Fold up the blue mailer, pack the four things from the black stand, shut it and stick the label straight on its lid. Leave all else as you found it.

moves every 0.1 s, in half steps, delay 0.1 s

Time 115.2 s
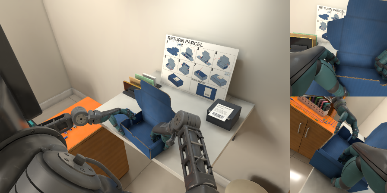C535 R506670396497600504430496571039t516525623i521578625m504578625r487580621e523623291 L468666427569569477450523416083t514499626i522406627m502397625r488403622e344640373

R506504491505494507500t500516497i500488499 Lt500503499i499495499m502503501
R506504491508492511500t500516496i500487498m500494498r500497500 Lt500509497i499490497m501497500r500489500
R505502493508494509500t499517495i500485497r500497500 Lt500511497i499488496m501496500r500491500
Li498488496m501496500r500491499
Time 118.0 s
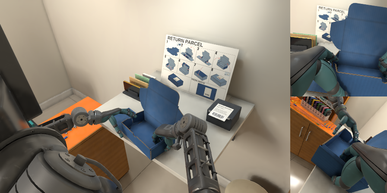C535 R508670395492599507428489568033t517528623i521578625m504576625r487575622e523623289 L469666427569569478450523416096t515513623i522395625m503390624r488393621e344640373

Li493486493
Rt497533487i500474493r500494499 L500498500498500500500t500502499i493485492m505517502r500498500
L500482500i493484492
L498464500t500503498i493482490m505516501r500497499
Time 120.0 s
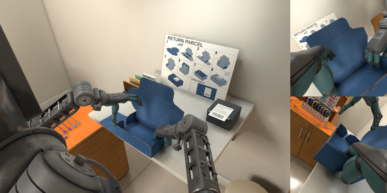C535 R507670395491599508427487568003t512543622i522561624m504562624r488563621e523623288 L473642418528596502423524440096t515525616i520381616m505382618r487381614e360642387

hold
Rt507526487i498480491m501487494
hold
hold
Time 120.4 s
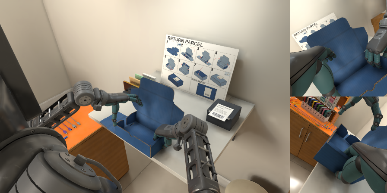C535 R507670395491599508427487568003t513543622i523561624m504562623r488563621e523623288 L473642418528596502423524440096t515525616i521382617m504382618r487381614e360642388

hold
Rt507527486m500487493r500495498 Lt500498502i500503503m500501501r500501501
Lt501494505i500508506m500505504r500504503
Lt502490506i500512507m500510506r500508506
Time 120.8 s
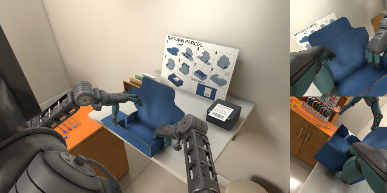C535 R507670395491599508427487568003t513543622i523561624m505561623r488562621e523623288 L473642418528596502423524440096t515524617i521383618m504382618r487381614e360642388

Lt502490505m500511506r500508506
Lt499493503r500509505
hold
Rt508527486i497479491m500487492
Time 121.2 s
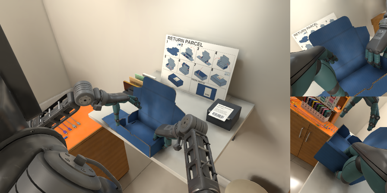C535 R507670395491599508427487568003t514543622i523561624m505561623r488561621e523623288 L473642418528596502423524440096t516513623i521394624m505393625r488391621e360642388

hold
L502512498t500499500i500501500r500501500
L501534494
L505542485502500502500t500497501i500503501m499503500r500503500
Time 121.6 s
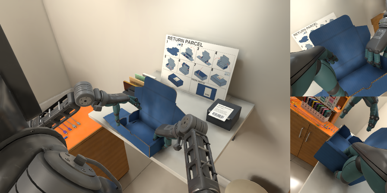C535 R507670395491599508427487568003t515542622i525561625m505560623r488560620e523623288 L473644418528596502423524440096t515512623i521395624m505394625r488394622e360642387

L511530475i500502501
L520512468504498501500t500495501i500505501m500505500r500505500
Ri495478490m500487492 L525502460506498501500t500493501i500504501m500500501
L524500457506498501500t500483503i500509502m500503501r500505500
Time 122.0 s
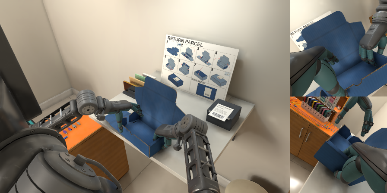C535 R507670395491599508427487568003t515542622i524561625m505560622r488560620e523623288 L476649413527596504424524440094t515508624i521399626m504398625r488398622e360643383

L524500457506498501500t500496501i500502500m500502500r500504500
Rt507528485i504479491m501487493r500499500 L524502458506498501500t500487502i500507501m500506500r500505500
L524500458t500503498i500500498m500503499r500504500e522504488
Rt500528485i503476490m501491495 L524500458504500501500t500503498i500501499m500504500r500505500e520502506
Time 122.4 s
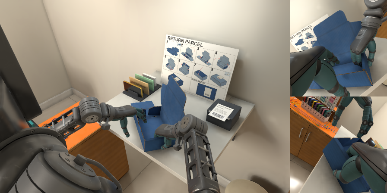C535 R507670395491599508427487568001t521543622i520563625m504555620r488557619e523623288 L481649404527596509424527440077t515496626i521406627m504401626r488404622e365645378

L524500458506500501500t500506498i500500499m500504500r500505500e520498520
Rt498529485i496475489r500499500 L524500458506498501500t500499499i500505500m500505500r500505500e523498526
L522502459506498501500t500496500m500505500r500505500e525498526
Rt500531484i495478490 L522502459506498501500t500495500i500505500m500510500r500505500e529498525
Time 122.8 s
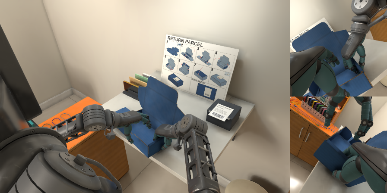C535 R507670395491599508427487568003t519542623i522560625m504558621r488557619e523623288 L486649396526596513425528441076t515499624i521409625m504407625r488410621e370645380

L524500458506500501500t500495500i500505500m500505500r500505500e533496524
Rt499529484i503478490r500499500 L524500458504500501500t500495500i500505500m500505500r500505500e535496513
Rt497528485 L524500458504498501500t500495500i500505500m500505500r500505500e536498495
L524502458504498501500t500495500i500505500r500505500
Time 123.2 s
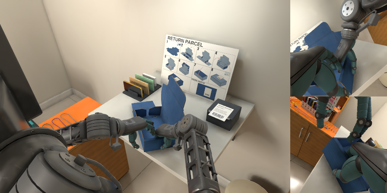C535 R507670395491599508427487568000t521543623i518562625m504555620r488556619e523623288 L491650388525595517425530441063t515493624i521415625m504414625r488416621e376644385

Rt495528485i501476489 L525504460506500501500t500495500i500505500m500505500r500505500
L524512475504500501500t500495500i500505500m500505500
L526526495t500496500
Rt495528485r500499500 L520528506t500496500i500502500m500502500
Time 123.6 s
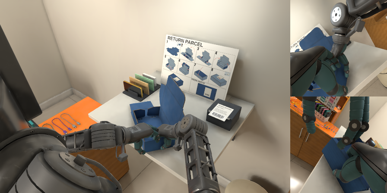C535 R507670395491599508427487568000t520543623i515561625m504555620r488555619e523623288 L496651381524595521425532442051t515487624i521421625m504421626r488421622e382644381

L511516506t501487499i500507499m500504499
Rt494528484 Lt500497500i500502500m500501500
L500502502t500502500i500499500m500499500
hold
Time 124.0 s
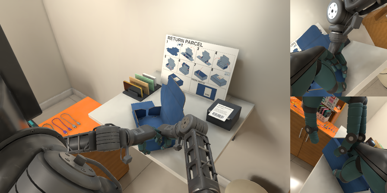C535 R507671395490599508428487568000t520543623i516561625m504555620r488554619e523623289 L498654382524595521425532441040t515479624i521425625m504424625r488422621e383644380

R500498498502494498500 L495498497
R503498495504482497500t493529484i504475489r500499500 L490494490t500501500
R507500495504474497500 L484488483r499499500
R509500494501472496500 L481486477
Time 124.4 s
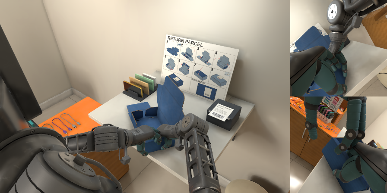C535 R508670394491599509422487562001t520543623i519562625m504556620r488554619e523623289 L496653381524595521425532442047t515484624i521422625m504422625r488422621e383644380

R507500495501470496500t493530483i499477489m501489494 L481486477
R507500496501470496500t494531482i498480491r500497499 L484488479500498500500
R506502497502470498500 L491490483502494500500r501500500
R506502497502470498500 L499494486502490498500
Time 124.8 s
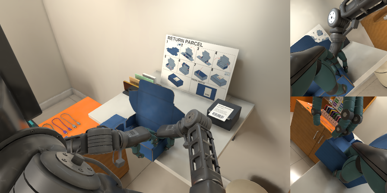C535 R509670393492599508411489544002t518542623i523560625m504558621r488555620e524621294 L493651377524595521426532441047t515484624i521422625m504422625r487421621e381645378

R504504497502470498500 L508500490500486498500
R504504499503472495500 L515506495500480498500
R502504502501472496500 L520508500502478498500
R502504502502472498500 L518508500502482498500
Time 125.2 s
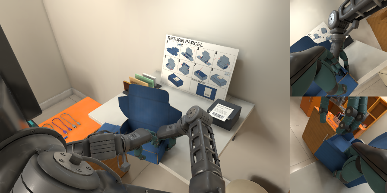C535 R510671393493599508404491525003t518541623i523560625m504557621r488555620e525620299 L495651375523594524434533433047t515484624i521422625m504422625r488421621e384645373

R500502502500478498500 L512506500502488498500
R500502500
R500502498500496500500
R500502498t494532482m501489494r501496499 L500500500
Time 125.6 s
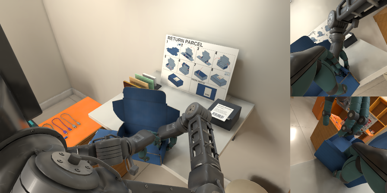C535 R511671393493600507401493513003t518541623i523560625m504557621r488555620e525618303 L497652375522594526439535429047t515484624i521422625m504422625r488421621e388645370

hold
hold
R500498498500508502500
R499496496501516506500
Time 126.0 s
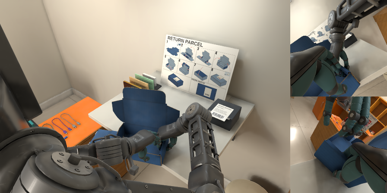C535 R511671393493599508401492512003t518541623i523560625m504557621r488555620e525618303 L497652375522594526439535429047t515484624i521422625m504422625r488421621e388645370

R498496492501520506500 L498502500
R499498494500520502500
R497500496500520500500
R497500496500522502500
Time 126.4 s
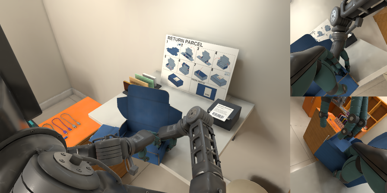C535 R510671392492599509404490526003t518541623i523560625m504558621r488556621e525620298 L497652375522594526439535429047t515484624i521422625m504422625r488421621e387645370

R497500494500522502500 L500500500500502500500
R497500494500522500500 Le502500508
R495502497500520500500
R495502497500518500500
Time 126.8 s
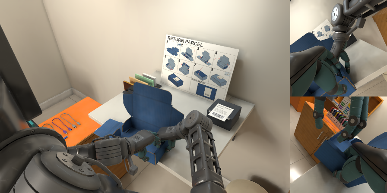C535 R510671391494599510409490540003t518541623i523560625m504558621r488556621e525621293 L497652375523594526438535429047t515484624i521422625m504422625r488421621e387645370

R495502497498518498500 L498502500
R495504497497516496500
R496504499498510498500
hold
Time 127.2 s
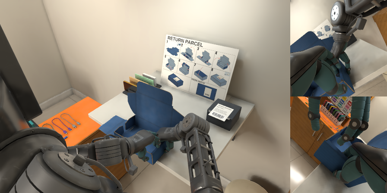C535 R509671391497599510414492551003t518541623i523560625m504558621r488556621e524622289 L497652376523594526438535429047t515484624i521422625m504422625r488421621e387645371

Rm501489495r500495497
hold
Rr501494497
hold
L500500498
L498500498
hold
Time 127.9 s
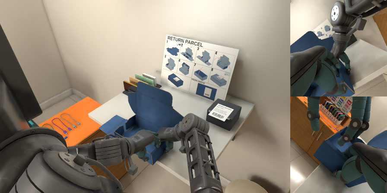C535 R509671391497600509414492551003t518541623i523560625m505558621r489556620e524622289 L497652376523594526438535429047t515484624i521422625m504422625r488421621e387645371

hold
hold
R500506498t493529484i497482492m500491496r500495498 L504514501
R500510498500500500500t491523489i497486494m500492497 L507528505500498500500
R500512498t491519491i497488495m500494498r500496498 L507536507
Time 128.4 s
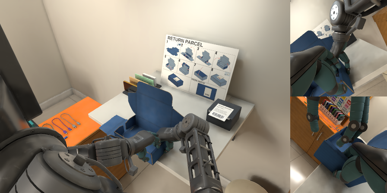C535 R509671391496599509414492551003t518541623i523560625m504558621r488556620e524622289 L497654376522594526439534429047t515484624i521422625m504422625r488421621e387645371

Rt492517492i498490496m501496499 L505534505500498500500
Rt493515493m501497499 L501534506
R500510500t493514494i500492497m500497500r500497499 L496540503
Rt493513495m500497500r500498499 L493548504
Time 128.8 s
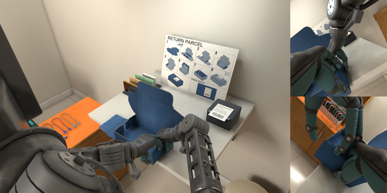C535 R509672390497599509414492551004t517541623i521560625m505559621r488556620e524622288 L498658377524593528440537429046t515484624i521422625m504423623r488421621e386645371

Rt493512495i500492497 L491552504m500499504
Rt494511496m500497499 L493550505m500501505
Lm500503505
Rt495511496i499493498 L493546504m500504506
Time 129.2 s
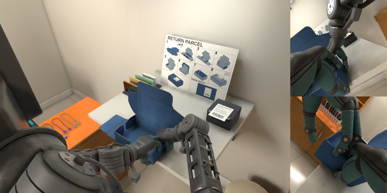C535 R509672390497600509415493551004t516541623i521561625m504559622r488557620e524622289 L498660377526592530441540430047t515484624i521422625m504421620r488421621e385645371

Lm500504507
hold
Rt495511496r501498499 Lm500504508
L493542504t500503500i500497500m501499508r500497500
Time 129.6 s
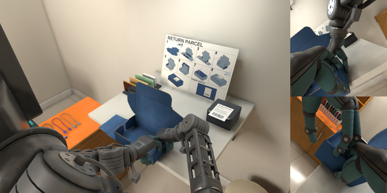C535 R509672390496600509414492551004t516540623i520561625m504559622r488557620e524622289 L498660377526591531441540430047t515484624i521422625m504422621r488421621e385645371

L490520502m501499508e503500506
Rt497508497i500495498m500498499r500499499 L490496500t500503500m501498508
Rt499503499i500498499m500499500r500499500 L488470502490504510500m500498506
Rt500499500i500501500m500501500r500501500 L487452507491510508500t500499500i500501500m499499503r500501500
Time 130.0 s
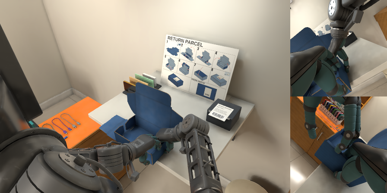C535 R509672390496600509414492551005t516541623i520561625m504559622r488557620e524622289 L497658376523593529440537429051t515487624i521420625m505421629r488419621e385645372

Rt500496500i500503500m500503500r500503500 L473450518492526510500t500499500m499500498
Rt500495500i500505500m500505500r500505500 L455468529493546514500t500502500i500498500m500497496r500499500e450496567
Rt499487501i500509501m500510502r500508501 L441480542491562518500m500497496e428488598
R498500502i501511501r499508501 L436484549491570518500t500504500i500496500m500496497r500497500e423474615
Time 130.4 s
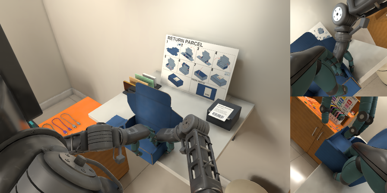C535 R509672390496600509414492551012t516536624i520563624m504563623r488561620e524622289 L490650380521596519423528443053t515487624i521419625m504419627r488419621e381645378

R500472500t499490501i501511502m500503502r499506501 L436486549489572518500t500503500i500497500m500497499r500497500
R500442500t500491500i501506500m500500501r499504501 L436488549491570518500t500501500i500499500m500499499r500499500
R498424502500502500500t500496500i500498500m500500501r500503501 L439492553493556507500
R493432505498502500500t500496500i500498500m500504500r500505500 L439498563493544495500t500499500r500502500
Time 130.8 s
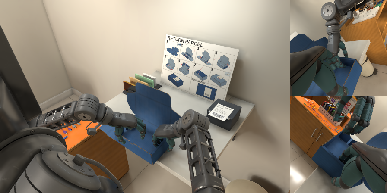C535 R508665390497600509415492551033t515524624i521574625m504569625r487569621e525621288 L477647390515599505402515486059t515490624i521416625m504416625r488416621e366638401

R478454512496506499500r500504500 L429504575494540489500t500494500i500503500m500501500
R467474521493510497500t500495500i500504500m500506500r500506500 L421504585493542485500t500496500i500505500m500504500r500504500
R465486527493510497500 L421504587493542485500t500495500i500503500m500501500
R466490525494510499500 L429504583493538485500t500499500i500502500m500503500e413402535
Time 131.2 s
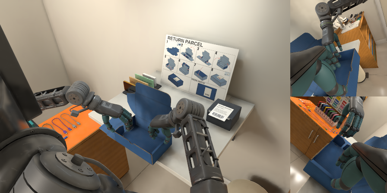C535 R504656393498600506417495556039t515520624i521574626m504574625r487575622e527619291 L463647404523597495404523515052t515486624i521420625m504419625r488419621e343622417

R470492522494510499500t500496500i500504500m500504500r500504500 L434504580493536485500t500498500i500501500m500500501r500503500e438444504
R469492520494510499500e497498527 L432506579493538485500t500493499i500505500m500502500e457476486
R469498520493510497500t500495500i500505500m500505500r500505500 L428506579493540485500t500497500i500504500m500505500r500503500e473490485
R473510520495508497500 L428508577492536479500t500497500i500502500m500502500e482502481
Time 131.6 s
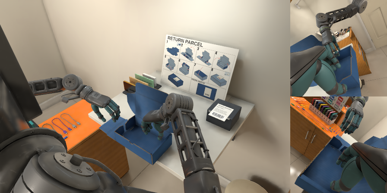C535 R498654398499600502421499562048t515516624i521578626m504579625r487579622e526619297 L449647421530594485414534538045t515481624i521423625m504420625r488422621e329607420

R478528514496506499500t500497500i500503500m500503500r500503500 L428520569488528472500t500501500i500501500m500501500
R489542506 L432542548484514460500t500498500i500502500m500501500r500501500
R496552501t500498500i500501500r500502500 L438562525478496449500t500501500i500501500m500501500
R502556498i500501500m500501500r500501500 L442582505472480442500t500497500i500502500
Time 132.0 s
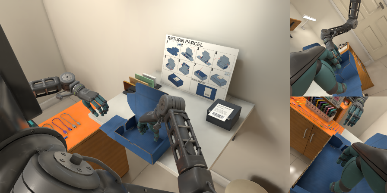C535 R494660401501600499424501565055t515512624i521582626m504582625r487582622e524621300 L435652433548583472431555547041t515480624i521425625m504423625r488424621e325610414

R500558498r500501500 L446594494469472437500t500501500i500499500m500502500
R500552498 L451598489467468435500
R500546500 L457590488470470439500i500499500e576584408
R502540502 L469572488476476452500e579564436
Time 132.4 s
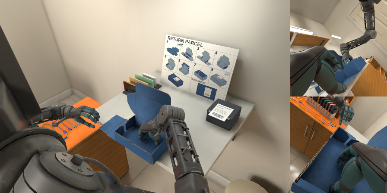C535 R494671400500600499424501564056t515511624i521582626m504583625r487583622e521623299 L425668434583547471457588519041t515481624i521425625m504425625r488424621e329628392

R502536500 L482552489483484465500e564542465
R502538498i499502500 L492528491
Ri498503500 L497510494497498494500
Rm500502501
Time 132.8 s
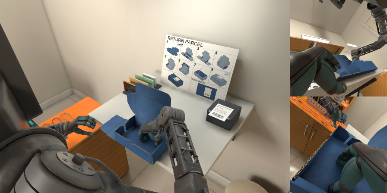C535 R494672401500600500423500564057t517509624i522580625m504582625r487583622e520624300 L422676433594526477475597507041t515481624i521425625m504425625r488424621e342637383

hold
Rt497503501i497505501m500503501
Rt496504501
Ri497505501m499504502
Rt495504500i497506500 L496498501
Rt495504500m499504501
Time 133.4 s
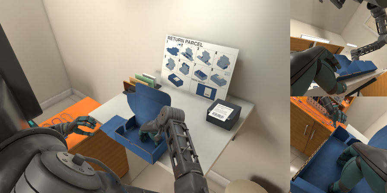C535 R494672401500600500423500564057t517509625i521581625m504582625r487583622e520624300 L422676432594526477475597507041t515481624i521425625m504425625r488424621e342638383

Rt495504500i498506500
Rt494505500i499505501
L498500498
Ri500505501 L503518504
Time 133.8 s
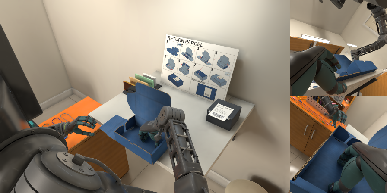C535 R494672401500600500423500564058t517510625i520583625m504582625r487583622e520624300 L422676432594526477475597507041t515481624i521425625m504425625r488424621e341637383

Rt493505499m499504501 L510542508
L520552508
Ri500505500 L524548506
Rt492505500 L527532495
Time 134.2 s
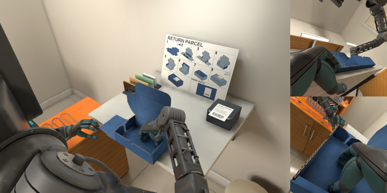C535 R494672401499600500424499565058t517510624i520583626m504584625r487583622e520624299 L425684433594525477475597506041t515481624i521425625m504425625r488424621e348639387

L530512486
Rt491505500i501504500m500502501 L528496478
L521486482
Rt490505500 L510476490e481498485
